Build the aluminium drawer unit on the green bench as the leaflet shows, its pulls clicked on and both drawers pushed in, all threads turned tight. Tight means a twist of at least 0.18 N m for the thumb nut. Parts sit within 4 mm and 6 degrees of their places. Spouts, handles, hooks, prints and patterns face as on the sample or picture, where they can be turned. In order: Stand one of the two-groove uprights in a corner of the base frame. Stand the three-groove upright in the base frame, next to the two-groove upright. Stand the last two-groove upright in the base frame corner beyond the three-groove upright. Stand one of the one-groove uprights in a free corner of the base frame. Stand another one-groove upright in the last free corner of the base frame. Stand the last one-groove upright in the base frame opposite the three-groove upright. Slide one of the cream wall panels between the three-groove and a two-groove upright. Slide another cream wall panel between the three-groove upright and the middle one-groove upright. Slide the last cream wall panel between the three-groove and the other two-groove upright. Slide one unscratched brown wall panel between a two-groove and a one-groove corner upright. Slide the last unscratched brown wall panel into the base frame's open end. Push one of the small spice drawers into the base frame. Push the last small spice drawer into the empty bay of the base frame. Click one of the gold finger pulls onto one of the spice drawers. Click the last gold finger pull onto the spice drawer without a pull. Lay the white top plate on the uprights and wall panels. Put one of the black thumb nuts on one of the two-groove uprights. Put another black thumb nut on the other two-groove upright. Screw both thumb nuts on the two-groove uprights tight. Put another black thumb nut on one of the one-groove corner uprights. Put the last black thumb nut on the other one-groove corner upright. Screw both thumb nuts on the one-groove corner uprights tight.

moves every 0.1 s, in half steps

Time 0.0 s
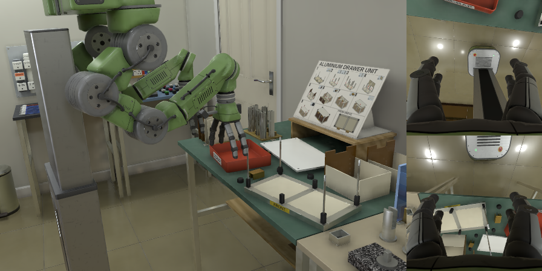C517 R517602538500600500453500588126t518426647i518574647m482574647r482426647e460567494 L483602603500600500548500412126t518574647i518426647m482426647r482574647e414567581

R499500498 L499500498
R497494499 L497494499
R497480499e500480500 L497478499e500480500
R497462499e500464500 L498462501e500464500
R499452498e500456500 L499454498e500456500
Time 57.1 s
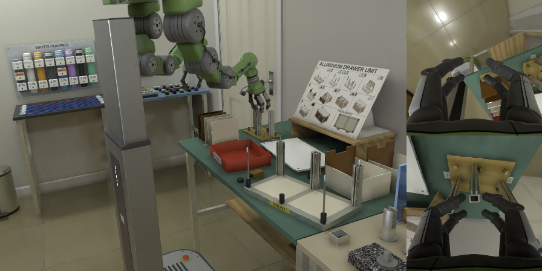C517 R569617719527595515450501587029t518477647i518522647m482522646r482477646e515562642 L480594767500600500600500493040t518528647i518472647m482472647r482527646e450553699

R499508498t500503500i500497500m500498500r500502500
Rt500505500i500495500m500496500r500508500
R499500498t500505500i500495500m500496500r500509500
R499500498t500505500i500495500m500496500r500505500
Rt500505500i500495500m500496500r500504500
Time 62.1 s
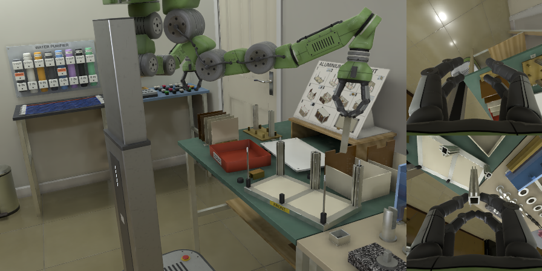C517 R604574518483598487587509451014t518485647i518515647m482508644r482495643e548534558 L480594767500600500600500493040t518528647i518472647m482472647r482527646e450553699

R416494397485546503500
R412496402485546503500
R412498410485544503500
R424500426487536502500
R439502445490528500500
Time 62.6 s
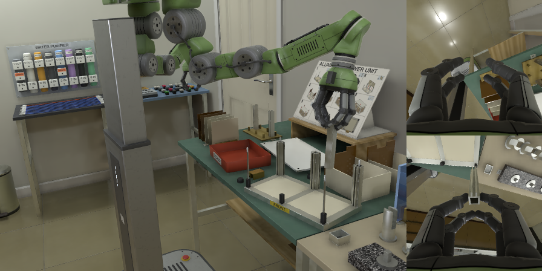C517 R583574495476596483563502422014t518485647i518515647m482508644r482495643e539536549 L480594767500600500600500493040t518528647i518472647m482472647r482527646e450553699

R460504469493518500500
R478504486496508501500
R492502496
hold
hold
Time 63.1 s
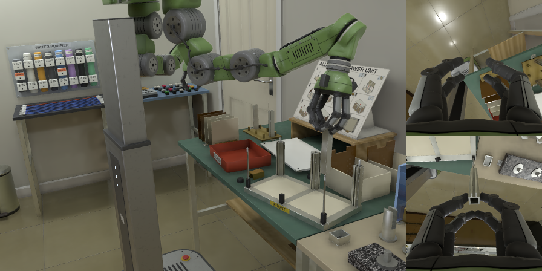C517 R579575491475595482558500419014t518485647i518515647m482508644r482495643e536538547 L480594767500600500600500493040t518528647i518472647m482472647r482527646e450553699

hold
hold
hold
hold
R494498506
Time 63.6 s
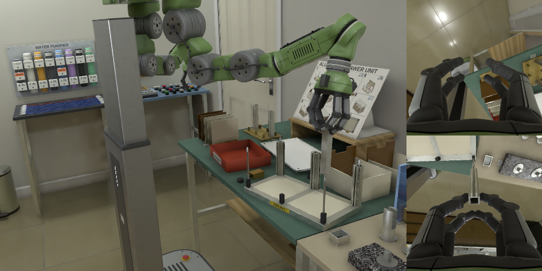C517 R579575491475595482559500419014t518485647i518515647m482508644r482495643e536538547 L480594767500600500600500493040t518528647i518472647m482472647r482527646e450553699

hold
hold
hold
hold
R500498500
R503502501
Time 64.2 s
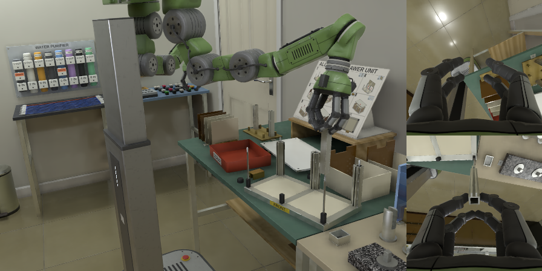C517 R579576492475595482559501419014t518485647i518515647m482508644r482495643e536538547 L480594767500600500600500493040t518528647i518472647m482472647r482527646e450553699

R501512502e503506501
R499522503e498510504
R497530502e495516503
R496538501499500498500e492520506
R494564499501500497500e489536505 Le500498500
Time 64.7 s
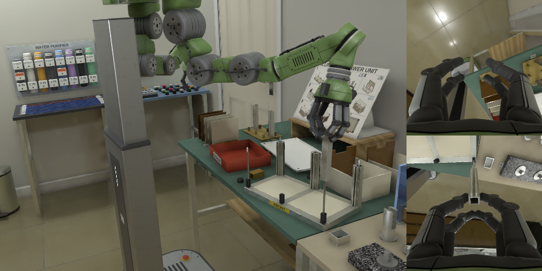C517 R580582492475595482558500419014t518485647i518515647m482508644r482495643e536542548 L480594767500600500600500493040t518528647i518472647m482472647r482527646e450553699

R494586499
R494594499501500497500
R496582501499500496500
R496556501
R496528501
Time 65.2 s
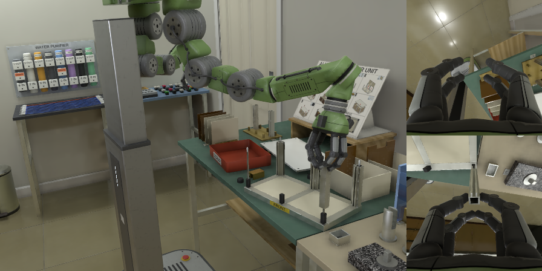C517 R579603492477596483558500419014t518485647i518515647m482508644r482495643e533555549 L480594767500600500600500493040t518528647i518472647m482472647r482527646e450553699

hold
hold
hold
hold
R499502503
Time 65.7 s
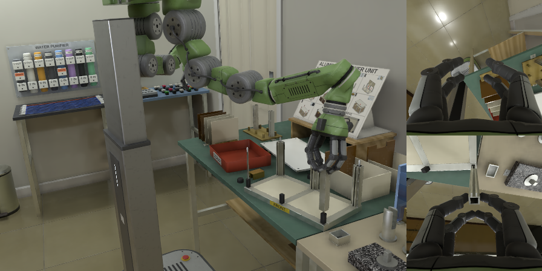C517 R579604492477596483558499419014t518485647i518515647m482508644r482495643e533556549 L480594767500600500600500493040t518528647i518472647m482472647r482527646e450553699

R501506504
R498510504
R496510501
R494510499
R496510498
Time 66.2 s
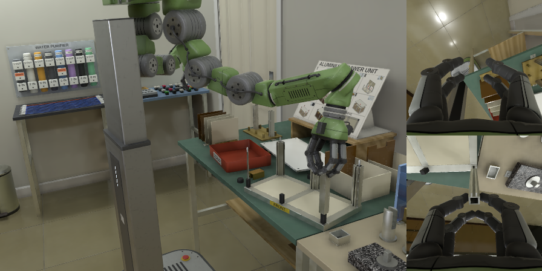C517 R579607492477596483558499419014t518485647i518515647m482508644r482495643e533557549 L480594767500600500600500493040t518528647i518472647m482472647r482527646e450553699

R497512499
R497512502
R497506502
hold
hold
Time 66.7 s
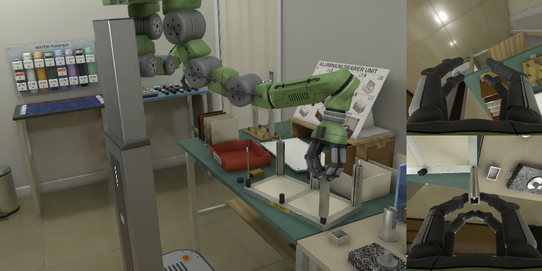C517 R579610492477596483558499419014t518485647i518515647m482508644r482495643e533558550 L480594767500600500600500493040t518528647i518472647m482472647r482527646e450553699

R498508501
R498518501e500498500
R497520499
R497516499
R497514499
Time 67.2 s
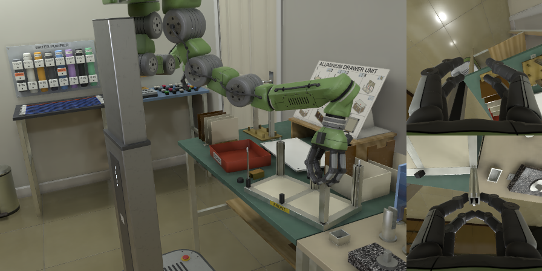C517 R579614492477596483558499419014t518485647i518515647m482508644r482495643e533558550 L480594767500600500600500493040t518528647i518472647m482472647r482527646e450552699

R498510501
R498506501
R498502501t500508497i500489496m500497498r500503498
Rt500503499i500496499m500499500r500501500
R496498501t500499500i500501500m500501500r500499500
R496496501t500499500i500501500m500501500r500499500
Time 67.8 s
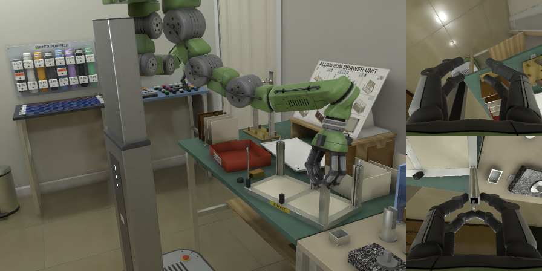C517 R579615492477596483558499419015t518485647i518516647m482508644r482495643e532559550 L480594767500600500600500493040t518528647i518472647m482472647r482527646e450552699

R497494499t500498500i500502500m500502500r500498500
R498482501t500498500i500502500m500503500r500497500
R498468501t500495500i500505500m500507501r500492501
R498454504t500494500m500510502r500488502
R497446507500498500500t500496500m500509502r500488503
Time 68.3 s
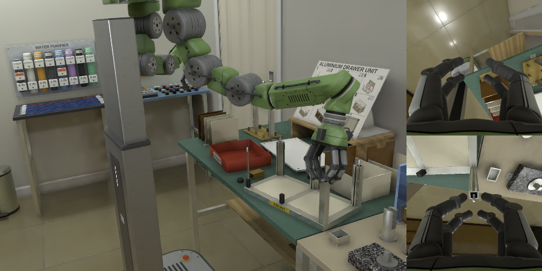C517 R579610492477596482558499419026t518479647i518521647m482515645r482487644e533557550 L480594767500600500600500493040t518528647i518472647m482472647r482527646e450552699

R500448524503496501500m500507502r500491502
R501458545506492498500
R505472576508488494500
R506482602510484493500r500498500
R508486623513482494500m500501500
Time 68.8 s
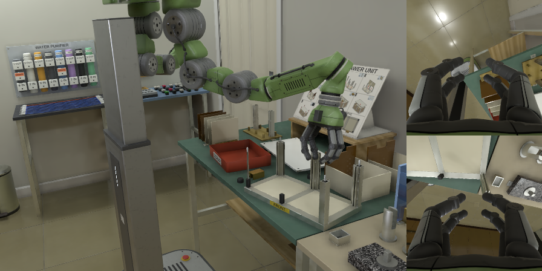C517 R581601507482597485565501424029t518477647i518523647m482522647r482478646e529557557 L480594767500600500600500493040t518528647i518472647m482472647r482527646e450552699

R509486631513480494500
R511486635513480491500
R511488635513478491500
R510488633513478491500
R509488631513478491500
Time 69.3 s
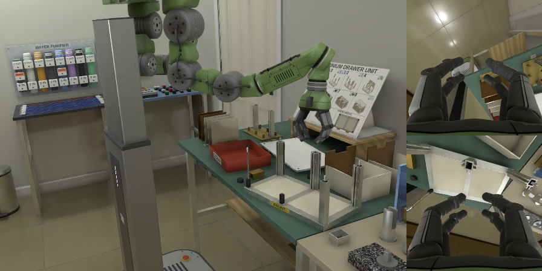C517 R584598537491599492577502437029t518477647i518523647m482523647r482477646e521559572 L480594767500600500600500493040t518528647i518472647m482472647r482527646e450552699

R510488626512480489500
R510490614510482491500
R506494590508486494500
R505494564507490496500
R501498533505494497500
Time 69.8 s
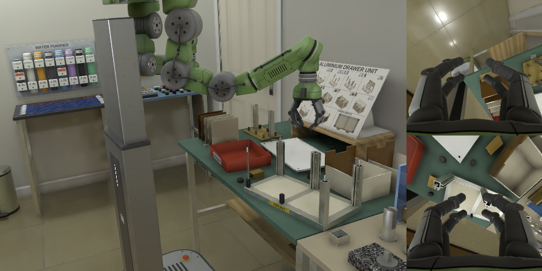C517 R587595567500600499587500450029t518477647i518523647m482523647r482477646e517560580 L480594767500600500600500493040t518528647i518472647m482472647r482527646e450552699

R500498510
hold
hold
hold
hold
R499500498
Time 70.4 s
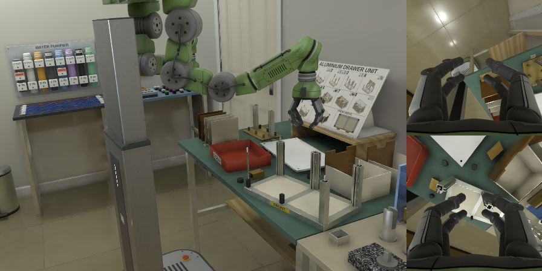C517 R587595569500600500587500451029t518477647i518523647m482523647r482477646e516561581 L480594767500600500600500493040t518528647i518472647m482472647r482527646e450552699

R501500497
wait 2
R497500499
hold
B499498496
B497494485
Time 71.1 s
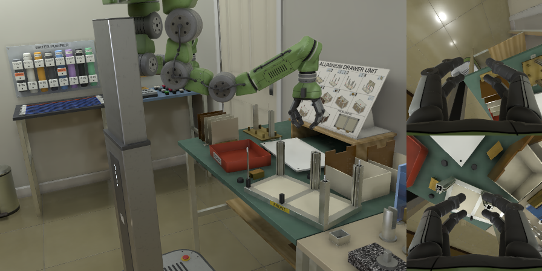C517 R588595568500600500587500451029t518477647i518523647m482523647r482477646e517561580 L480594767500600500600500493040t518528647i518472647m482472647r482527646e450552699

B494488469
B491483454
B488478441
B485474432
B484472427
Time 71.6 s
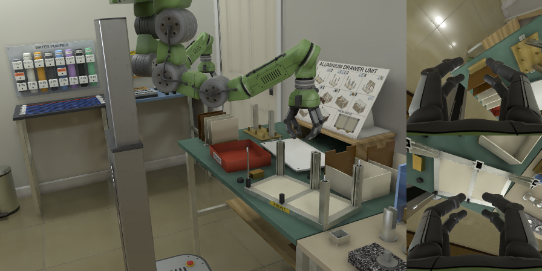C517 R576595534500600500577500437029t518477647i518523647m482523647r482477646e508561558 L505594748500600500597500476040t518528647i518472647m482472647r482527646e463552686

B484473428
B485475432
B487478440
B490482451
B493488466
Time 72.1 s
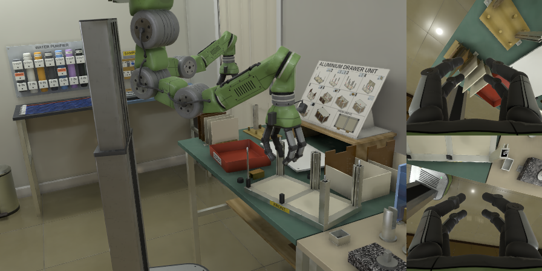C517 R553595494500600500562500422029t518477647i518523647m482523647r482477646e491561531 L529594718500600500590500456040t518528647i518472647m482472647r482527646e477552666

B497494483
hold
hold
hold
hold
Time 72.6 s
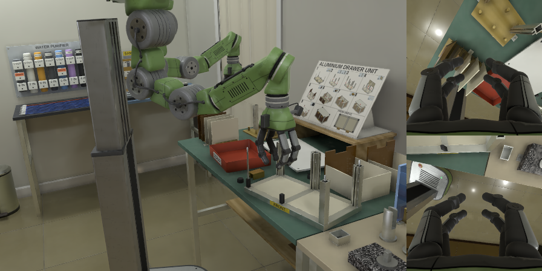C517 R548595488500600500559500419029t518477647i518523647m482523647r482477646e489561528 L534595713500600500588500452040t518528647i518472647m482472647r482527646e478552664

hold
hold
hold
hold
hold
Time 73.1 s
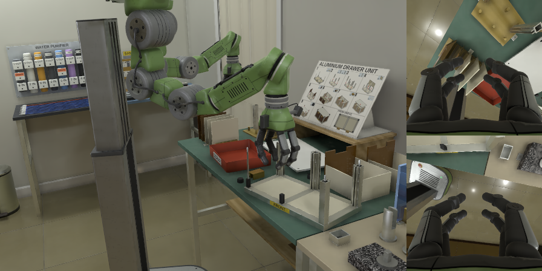C517 R548595487500600500559500419029t518477647i518523647m482523647r482477646e488561528 L534594712500600500588500452040t518528647i518472647m482472647r482527646e478552663

L513506501500508500500
L528510498500516500500
L554520495500532500500
L578530491500544500500
L601540489502558499500
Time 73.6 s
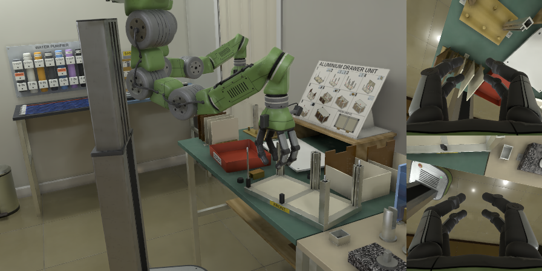C517 R548595487500600500559500419029t518477647i518523647m482523647r482477646e488561528 L544598711499600499576500435040t518528647i518472647m482472647r482527646e485553666

L616544489501566497500t500497500i500503500m500503500r500498500
L616544489501566497500t500496499i500505499m500505499r500495499
L607542490501560497500t500485495i500522493m500522493r500478493
L581534491501548497500t500497500i500502500m500502500r500497500
L556524494499534496500t500492498i500512497m500512497r500489497
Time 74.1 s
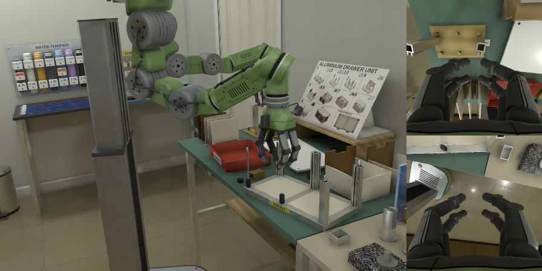C517 R548595487500600500559500419029t518477647i518523647m482523647r482477646e488561528 L572610709498600500533500406016t518518644i518485643m482485643r482514643e505550672

L528512495501518494500t500505502i500492503m500492503r500508503
L511504498i500493502m500493502
Lr500508503
L497500499500500500500t500502501
hold
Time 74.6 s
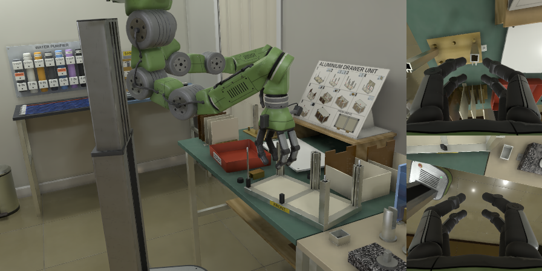C517 R548595487500600500559500419029t518477647i518523647m482523647r482477646e488561528 L576612708500600500525500403029t518523646i518477646m482477646r482522647e508550672

L498498501
L498498501
L497502499
L497508499500502500500
L496518501
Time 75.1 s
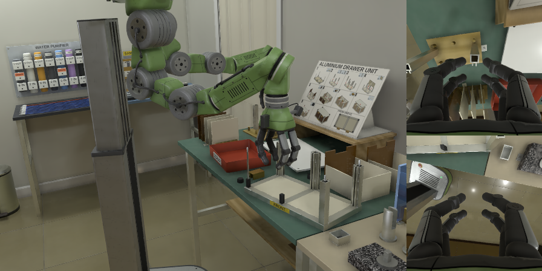C517 R548595487500600500559500419029t518477647i518523647m482523647r482477646e488561528 L576612708500600500525500403030t518523647i518477646m482477646r482523647e508550672

L497522499501502497500
L497526499
L497524499
L497516499500500500500
L497508499t500497500i500502500m500502500r500497500
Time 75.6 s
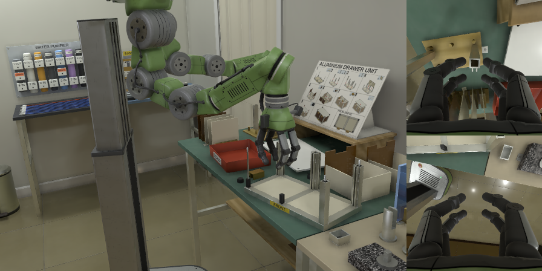C517 R548595487500600500559500419029t518477647i518523647m482523647r482477646e488561528 L576619708500600500524500403030t518523647i518477646m482477646r482523647e507553672

L497504499t500495500i500508500m500508500r500495500
L497502499t500495500i500510500m500510500r500495500
Lt500495500i500505500m500505500r500495500
L497500499t500495500i500504500m500504500r500495500
Lt500494498i500509497m500508497r500491497
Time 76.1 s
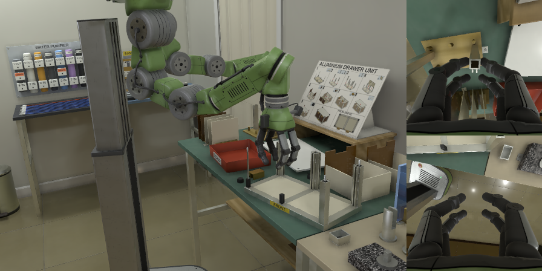C517 R548595487500600500559500419029t518477647i518523647m482523647r482477646e488561528 L576619708500600500524500403017t518517647i518484647m482485646r482516647e507553672

L497496499t500482492i500528486m500526487r500474487
L497486499t500473484i500540474m500536476r500464476
L498476501t500477487i500535479m500524485r500476485
L498466501t500478489i500533482m500522488r500479488
L499462498t500479490i500531483m500520489r500480489
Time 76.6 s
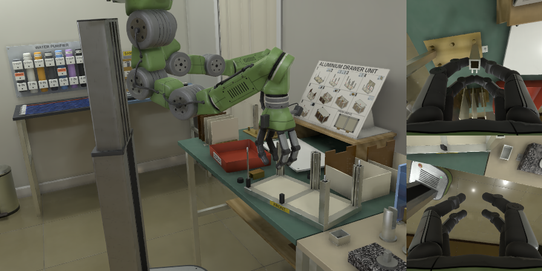C517 R548595487500600500559500419029t518477647i518523647m482523647r482477646e488561528 L576616709500600500524500403013t518515646i518486646m482496642r482506642e507552672

L498462494500498500500
L501470487500492500500i500531484r500480489
L508476466500480500500t500480490m500519489
L517478443500466500500t500480491i500530485m500519490r500481490
L524476414498448501500t500481491
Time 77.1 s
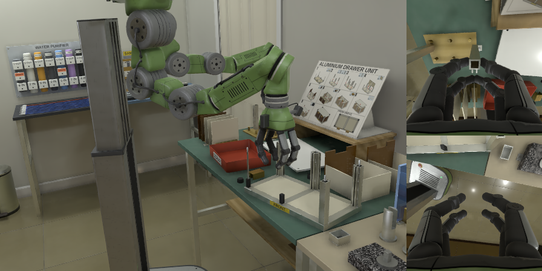C517 R548595487500600500559500419029t518477647i518523647m482523647r482477646e488561528 L578608702501600500537500407013t518515646i518486646m482496642r482506643e508550669

L528470392498434501500i500529485m500518490r500482490
L525466377500426500500t500481492i500528486r500482491
L520464373500422500500t500482492m500517491r500483491
L514464370500420500500i500527486m500516491
L508462372497420499500t500482492i500526487m500515492r500484492
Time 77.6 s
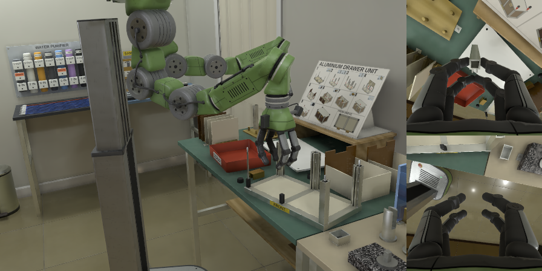C517 R548595487500600500559500419029t518477647i518523647m482523647r482477646e488561528 L584600671500600501586500448013t518515646i518486646m482496643r482506643e509552655

L500464372497420499500t500483493i500525488r500485493
L495464371498420501500m500514493
L488464371498420501500
L481462373498418501500t500484493i500524489m500513493r500486493
L474464375498418501500t500485494i500523490m500512494r500487494
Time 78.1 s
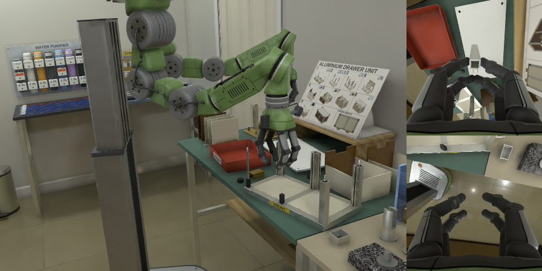C517 R548595487500600500559500419029t518477647i518523647m482523647r482477646e488561528 L583591638500600501598500518013t518515646i518486646m482496643r482506643e509552642

L468464377498418501500i500522490m500511494r500488494
L459464378498418501500t500486495i500521491m500511495r500489495
L454462382499416498500i500520491m500510495r500490495
L446464384500416500500t500487495m500509496
L440466386498414501500t500488495i500518492m500508496r500492496
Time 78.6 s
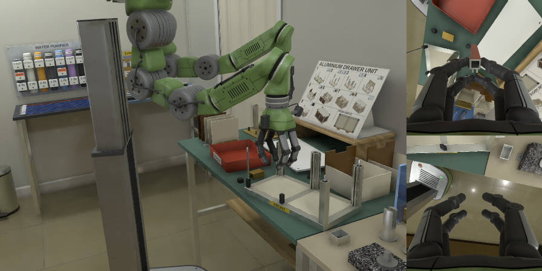C517 R548595487500600500559500419029t518477647i518523647m482523647r482477646e488561528 L572582606501600501560499580014t518516647i518486646m482495643r482506643e504547628

L432470389498414501500t500489495i500516493m500507497r500493497
L427474392497412499500t500489496i500515494m500506498r500494498
L418480396498412501500t500490496m500505498
L414484401498412501500r500494497e460478466
L413490411498414501500i500514494r500495497e463488470
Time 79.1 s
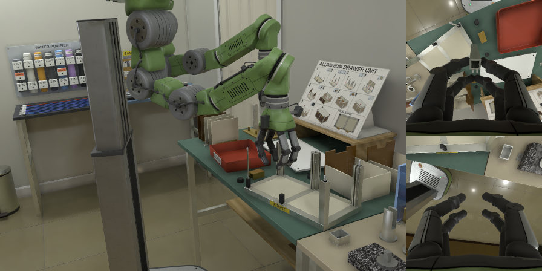C517 R548595487500600500559500419029t518477647i518523647m482523647r482477646e488561528 L553576577501600501487499599014t518516647i518486646m482495644r482507644e494541618

L419494422497422499500i500514495m500505498r500495498e468500474
L434500441498438501500e475504481
L453504462498456501500r500495498e482506488
L473506482498476501500e493506493
L489504495e498506497
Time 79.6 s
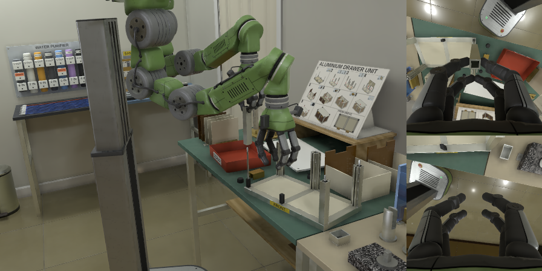C517 R548595487500600500559500419029t518477647i518523647m482523647r482477646e488561528 L539576563501600501443500582014t518516647i518486647m482495644r482507644e487542614

Lt500491497i500513495m500504498r500496498e502502499
L499498503498500501500
Lm500503498
hold
hold
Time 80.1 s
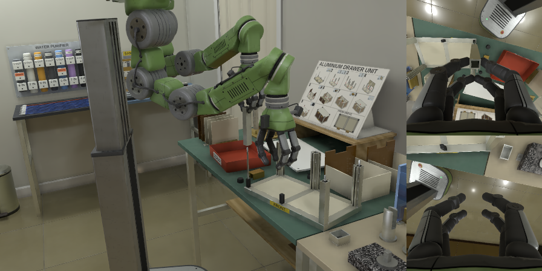C517 R548595487500600500559500419029t518477647i518523647m482523647r482477646e488561528 L538576563500600500442500581014t518516647i518486647m482494644r482507644e487542614

hold
hold
L495498503
L493498504
hold
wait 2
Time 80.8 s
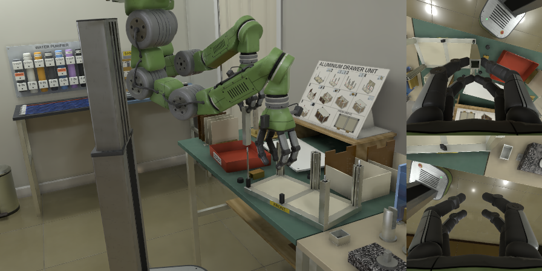C517 R548595487500600500559500419029t518477647i518523647m482523647r482477646e488561528 L538576563500600500442500581014t518516647i518486647m482494643r482507644e487542614

L500502500
L500508500
L500518500e502510499
L498524501e497512502
L497532502e495516503
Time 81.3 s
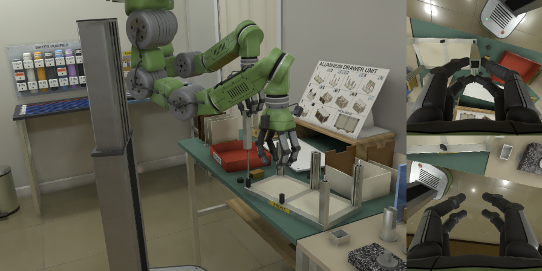C517 R548595487500600500559500419029t518477647i518523647m482523647r482477646e488561528 L538580563500600500442500581014t518516647i518486647m482494643r482507644e487543614

L497540502e495518503
L497564502502500499500e493528504
L497586499
L497594499502498499500
L498582501
